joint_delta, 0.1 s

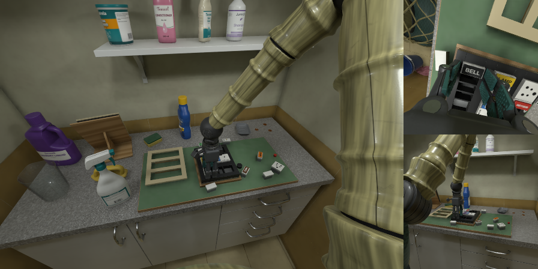R joints 141 19 16 125 -53 -31 -36, 596 -187 76, -1 1 -100, 100 -7 -1, 54. Torso joints 665. Base. Head -15 38. Camera 134 -24 657, 76 -21 -61, -27 -96 0

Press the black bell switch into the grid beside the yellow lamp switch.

R501500503497502492494505 B500500500
